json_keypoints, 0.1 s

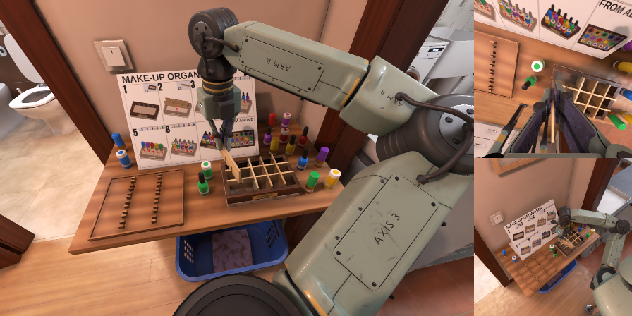R 622 46 159, 0 0 -100, 45 -89 -1, 4. Base. Camera 238 1 476, 72 1 -70, 1 -100 0
{"arm": {"points": [622.1, 45.1, 279.0, 616.3, 56.4, 159.1, 627.0, 35.0, 159.0]}, "base": [0.0, 0.0, 0.000]}

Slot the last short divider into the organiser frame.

{"arm": {"points": [640.4, 16.3, 266.0, 637.1, 25.4, 146.0, 643.1, 6.4, 146.1]}, "base": [-0.1, 0.0, 0.000]}
